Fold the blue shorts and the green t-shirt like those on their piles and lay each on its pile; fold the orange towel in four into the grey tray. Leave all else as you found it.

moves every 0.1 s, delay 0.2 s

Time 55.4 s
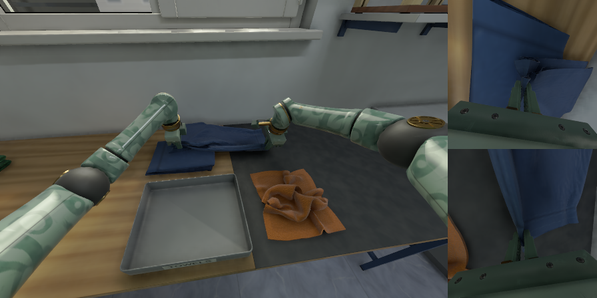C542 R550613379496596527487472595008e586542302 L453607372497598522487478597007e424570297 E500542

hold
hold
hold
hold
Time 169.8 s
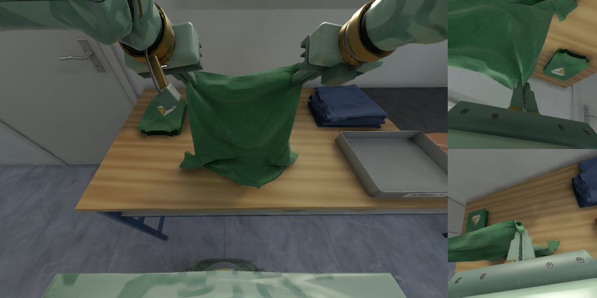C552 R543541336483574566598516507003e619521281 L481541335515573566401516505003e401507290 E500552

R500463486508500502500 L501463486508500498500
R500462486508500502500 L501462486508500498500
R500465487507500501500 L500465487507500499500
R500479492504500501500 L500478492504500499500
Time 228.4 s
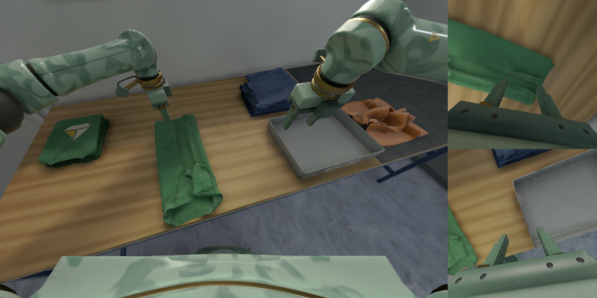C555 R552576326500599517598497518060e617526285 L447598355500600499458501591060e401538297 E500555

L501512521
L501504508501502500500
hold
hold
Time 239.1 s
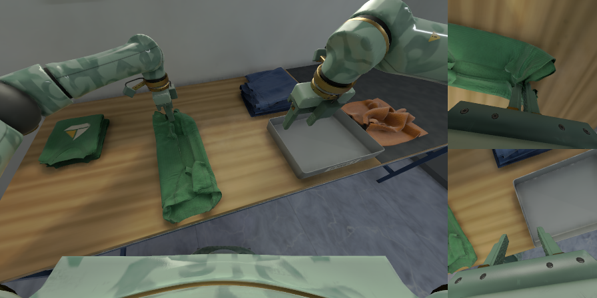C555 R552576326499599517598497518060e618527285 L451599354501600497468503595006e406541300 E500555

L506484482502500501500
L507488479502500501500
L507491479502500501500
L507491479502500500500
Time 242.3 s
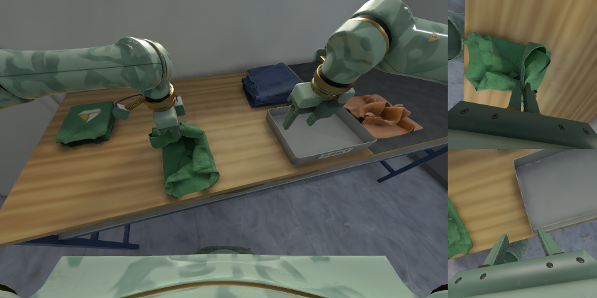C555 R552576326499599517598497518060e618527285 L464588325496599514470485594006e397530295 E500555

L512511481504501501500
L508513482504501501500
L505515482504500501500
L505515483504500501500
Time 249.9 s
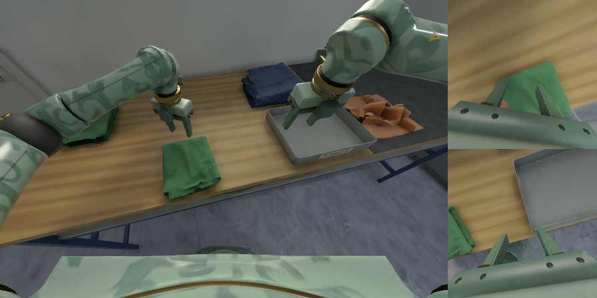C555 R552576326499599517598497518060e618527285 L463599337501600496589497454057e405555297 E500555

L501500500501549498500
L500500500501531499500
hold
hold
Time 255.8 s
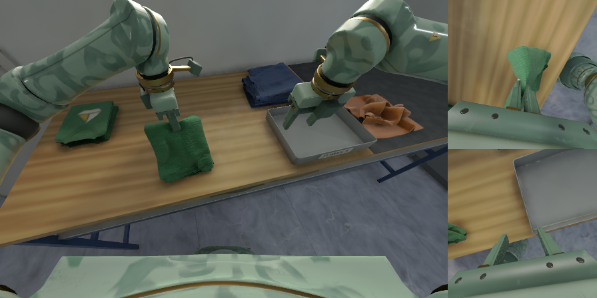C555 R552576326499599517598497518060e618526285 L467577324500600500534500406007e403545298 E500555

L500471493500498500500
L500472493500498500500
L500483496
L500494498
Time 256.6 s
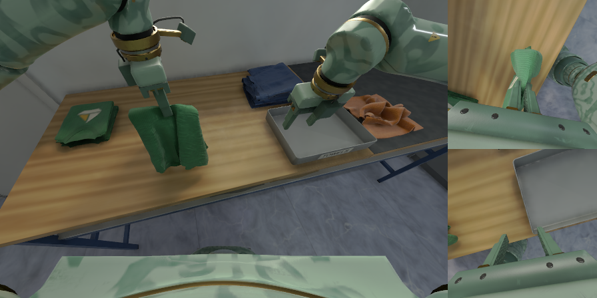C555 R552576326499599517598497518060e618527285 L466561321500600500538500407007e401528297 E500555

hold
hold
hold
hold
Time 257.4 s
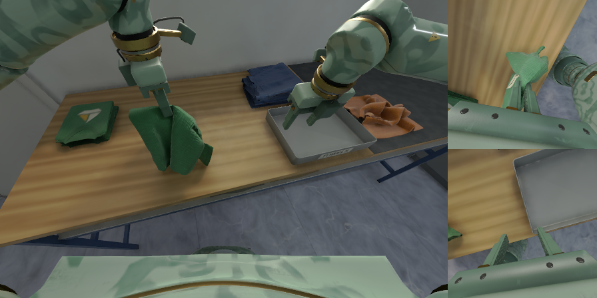C555 R552576326499599517598497518060e618527285 L466561321500600500538500407007e401528297 E500555

hold
hold
hold
hold
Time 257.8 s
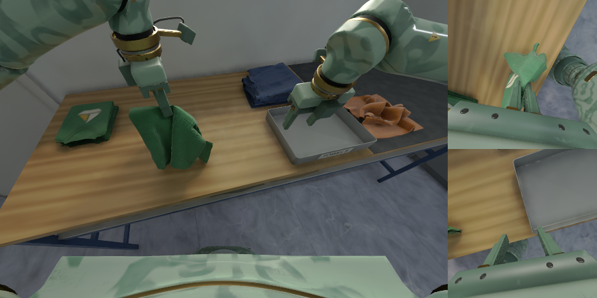C555 R552576326499599517598497518060e618527285 L466561321500600500538500407007e401528297 E500555

hold
hold
hold
hold
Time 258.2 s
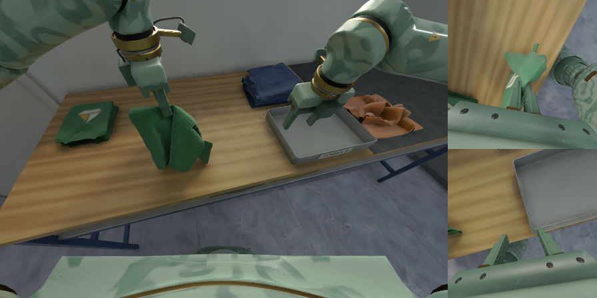C555 R552576326499599517598497518060e618527285 L466561321500600500538500407007e401528297 E500555

hold
hold
hold
hold
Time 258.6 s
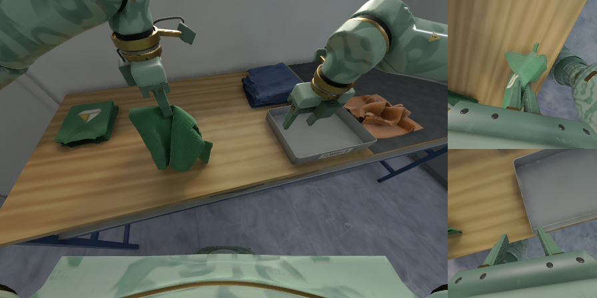C555 R552576326499599517598497518060e618527285 L466561321500600500538500407007e401528297 E500555

hold
hold
hold
hold
hold
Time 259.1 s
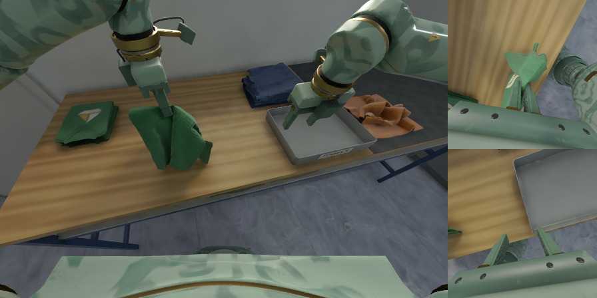C555 R552576326499599517598497518060e618527285 L466561321500600500538500407007e401528297 E500555

hold
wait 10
L500498498500492500500
L500497496500485500500
L500497495500482500500
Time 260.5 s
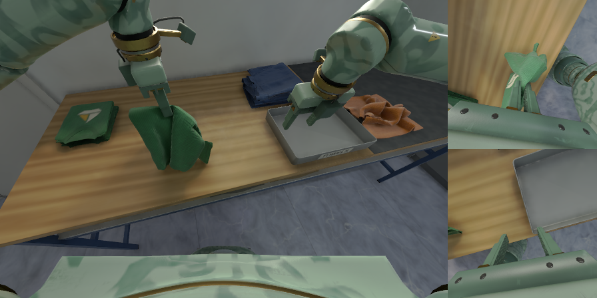C555 R552576326499599517598497518060e618527285 L467561321500600500539500408007e401528297 E500555

L500498495499483500500
L501497495500483500500
L501497495500482500500
L501497495500482500500
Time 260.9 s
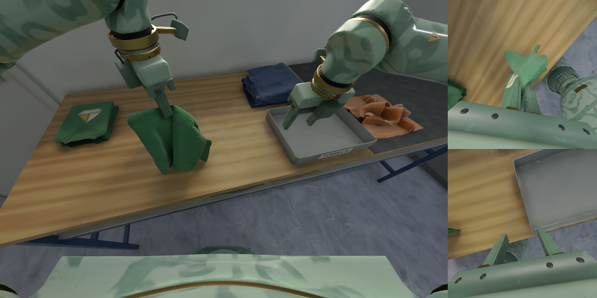C555 R552576326499599517598497518060e618527285 L467561319500600500561500421007e400524296 E500555

L500498495499483500500
L500498495500483500500
L500498495500483500500
L501497495500483500500
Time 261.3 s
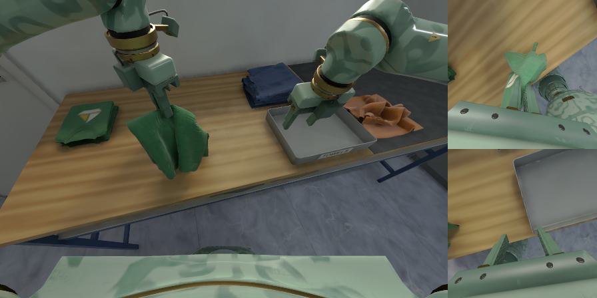C555 R552576326499599517598497518060e618527285 L467560317500600500579500439007e400521295 E500555

L501497495499483500500
L501497495500482500500
L500498495500482500500
L500497495500483500500
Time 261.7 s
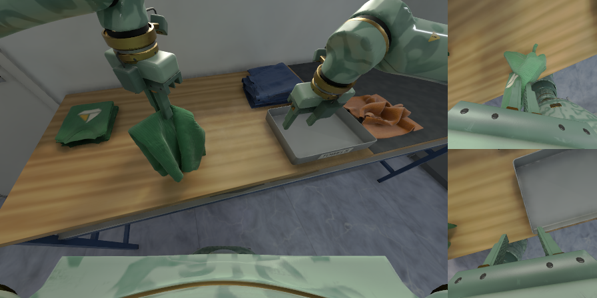C555 R552576326499599517598497518060e618527285 L467559315500600500592500461007e399517294 E500555

L500497495499483500500
L501497495500483500500
L501498495500483500500
L501497495500483500500
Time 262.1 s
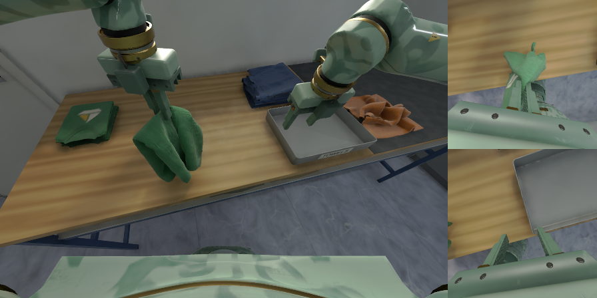C555 R552576326499599517598497518060e618527285 L467558313500600500599500487007e398513292 E500555

L500497495500482500500
L500497495500482500500
L500498495499483500500
L501499495499483500500
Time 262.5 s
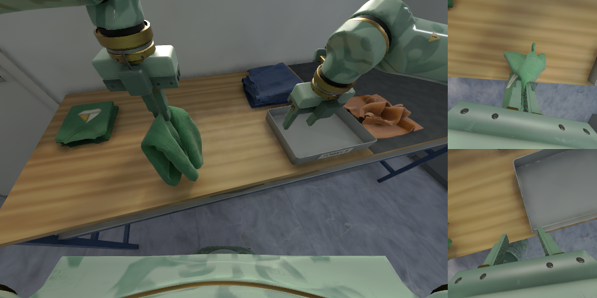C555 R552576326499599517598497518060e618527285 L467557312500600500599500513007e398509291 E500555

L501499494500482500500
L501499494500481500500
L501500494500481501500
L501500493500481500500
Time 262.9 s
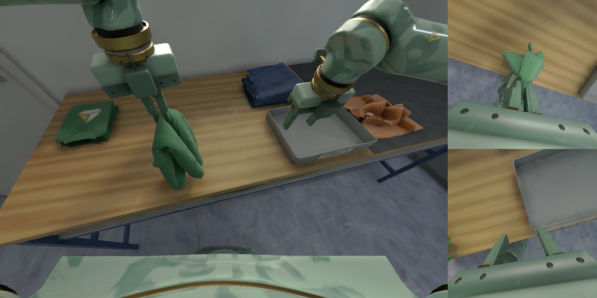C555 R552576326499599517598497518060e618527285 L468557309500600500592500538006e398506289 E500555

L501500493500482500500
L501500493500482500500
L501499494499481500500
L501499494499481500500
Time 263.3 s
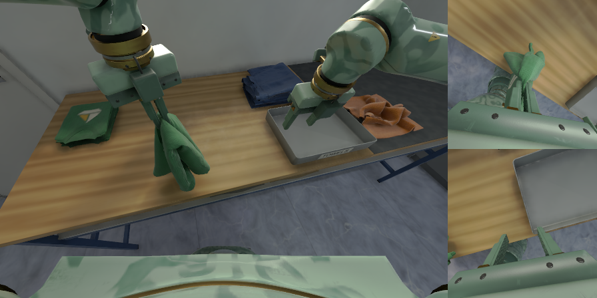C555 R552576326499599517598497518060e618527285 L468557307500600500578500562006e398502287 E500555

L501500494500481500500
L501500493500482500500
L501500493500482500500
L501499494500481500500
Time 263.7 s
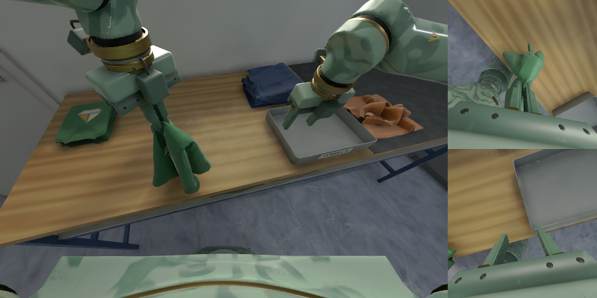C555 R552576326499599517598497518060e618527285 L469557305500600500557500582006e399499285 E500555

L501499494500481500500
L501500493500482500500
L500500493500482500500
L501499494500481500500
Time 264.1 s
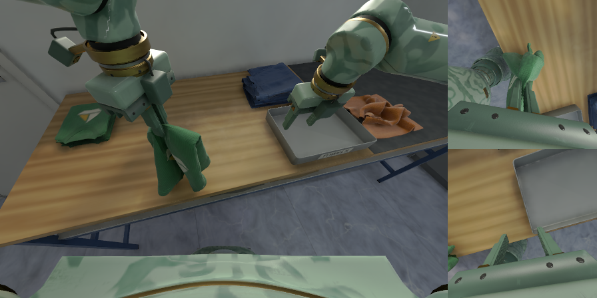C555 R552576326499599517598497518060e618527285 L469557302500600500533500594006e399495283 E500555

L501500494499481500500
L501500494499482500500
L501500494500481500500
L501499493500481500500
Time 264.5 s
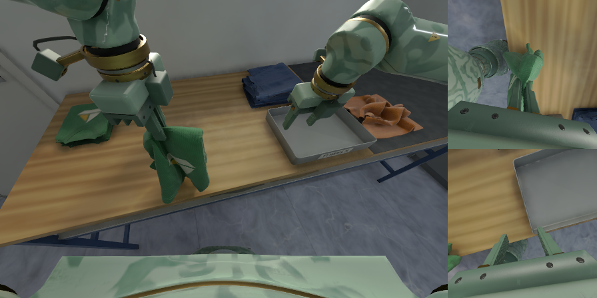C555 R552576326499599517598497518060e618527285 L469558300500600499506500600006e400492281 E500555

L501500493500483500500
L500500496500489500500
hold
hold
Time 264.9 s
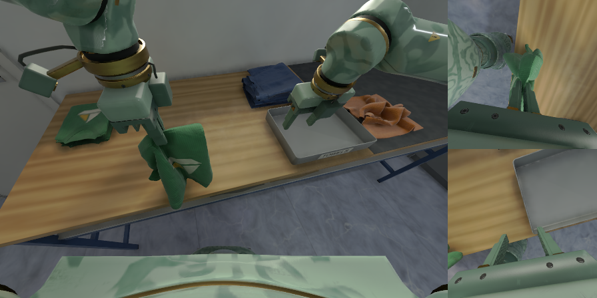C555 R552576326499599517598497518060e618527285 L470558297500600500480500598006e401488279 E500555

hold
hold
hold
hold
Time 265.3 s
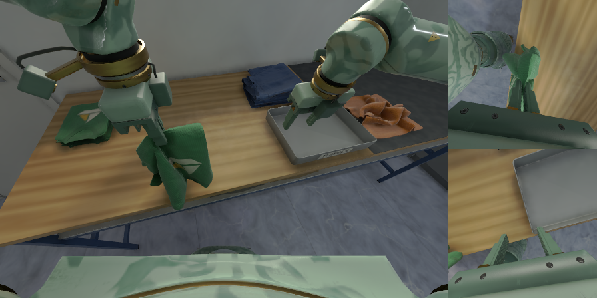C555 R552576326499599517598497518060e618527285 L470558297500600500479500598006e401488279 E500555

hold
hold
hold
hold
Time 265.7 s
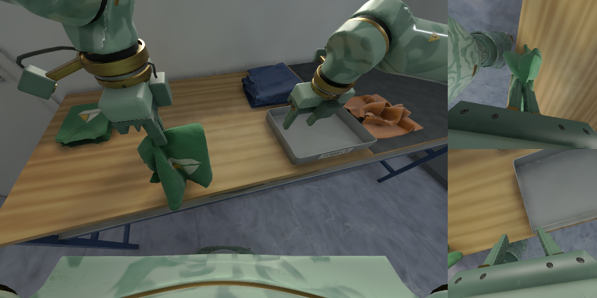C555 R552576326499599517598497518060e618527285 L470558297500600500479500598006e401488279 E500555

hold
hold
hold
hold
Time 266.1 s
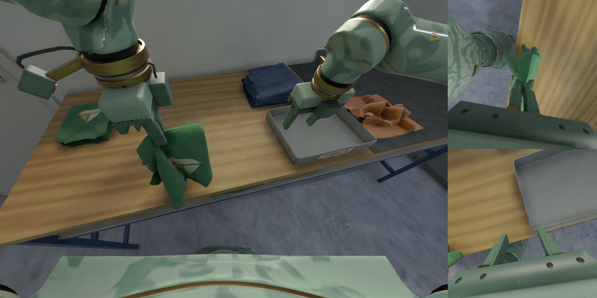C555 R552576326499599517598497518060e618527285 L470558297500600500479500598006e401488279 E500555

hold
hold
hold
hold
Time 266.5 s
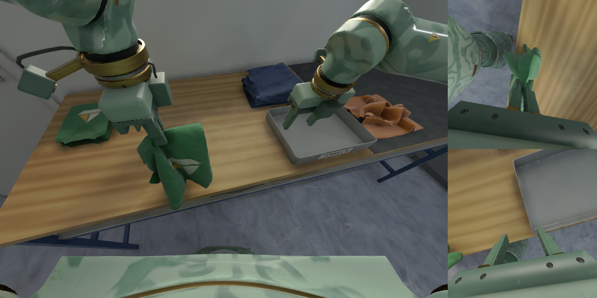C555 R552576326499599517598497518060e618527285 L470558297500600500479500598006e401488279 E500555

hold
hold
hold
hold
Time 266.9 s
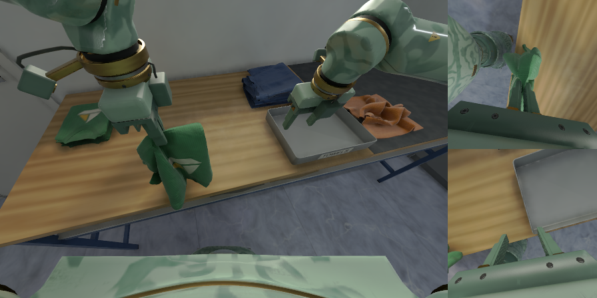C555 R552576326499599517598497518060e618527285 L470558297500600500479500598006e401488279 E500555

hold
hold
hold
hold
hold
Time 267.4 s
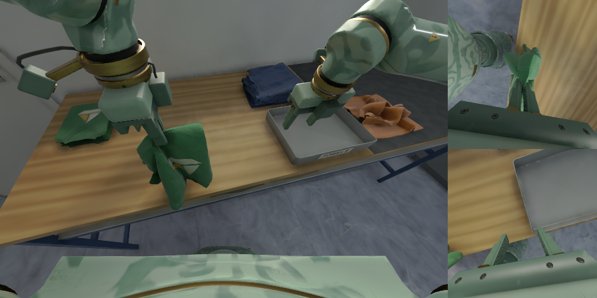C555 R552576326499599517598497518060e618527285 L470558297500600500479500598006e401488279 E500555

L502505494
L503511488500499500500
L503514485
L503514487500498500500
L500514498499499500500
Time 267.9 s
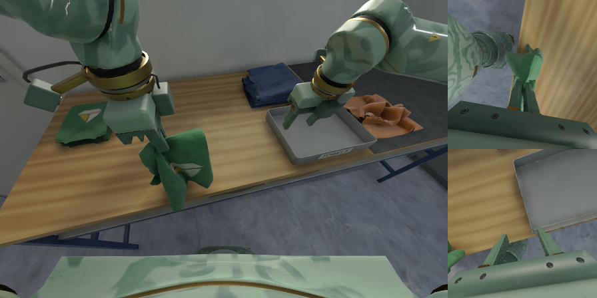C555 R552576326499599517598497518060e618527285 L471561294500600500478500598006e402488279 E500555

L497513510498499500500
L496512516498499499500
L496512517498499499500e498510507
L496512517498499499500
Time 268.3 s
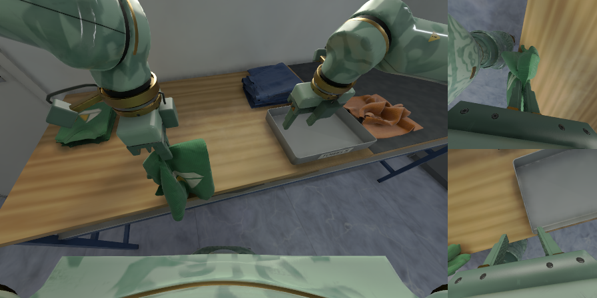C555 R552576326499599517598497518060e618527285 L470567295500600498476502597006e402490282 E500555

L496512516498500499500
L496513516498500500500
L496513517498499500500
L496514517498499499500
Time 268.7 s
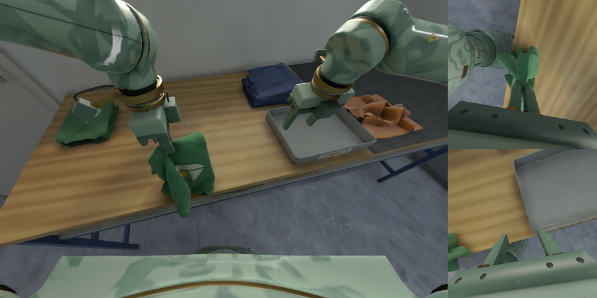C555 R552576326499599517598497518060e618527285 L468573302501600494476506597006e401496285 E500555

L496516516498500499500
L496518516498500499500
L496518517498500499500
L496518517498500499500
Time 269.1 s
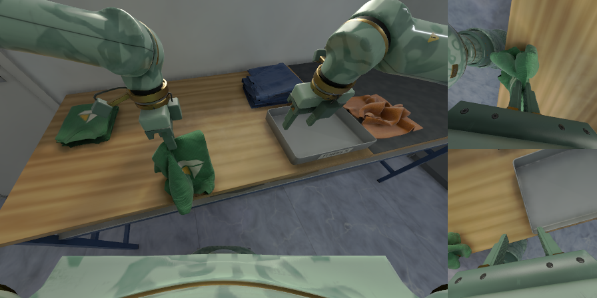C555 R552576326500599517598497518060e618527285 L467580309502600491476510597006e401502289 E500555

L496518516498500500500
L496518516497499500500
L496518516497499499500
L496518517498500499500
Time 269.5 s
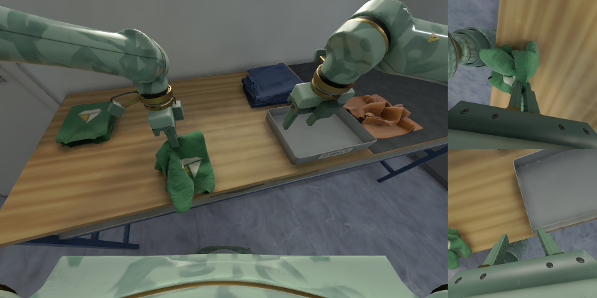C555 R552576326500599517598497518060e618527285 L465588317503599487476513596006e402509293 E500555

L496517517498500499500
L496517516498500499500
L496517516498500499500
L496516516498500499500
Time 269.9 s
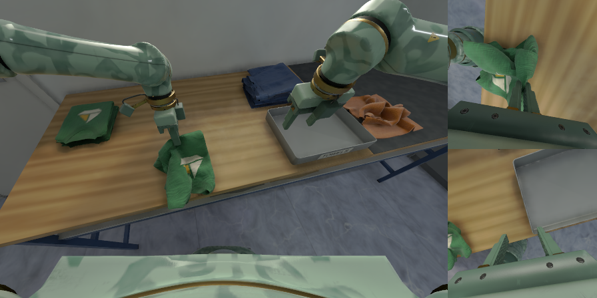C555 R552576326500599517598497518060e618527285 L463596324504598482476518595006e403516296 E500555

L496516517
L496516517499500500500
L496516517498500500500
L496516517498500499500
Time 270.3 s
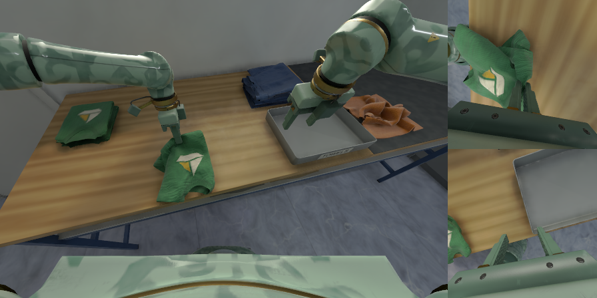C555 R552576326500599517598497518060e618527285 L461603331505598480476521595006e406522299 E500555

L496517516498500499500
L496517516498500500500
L496515515
L498509509499500499500
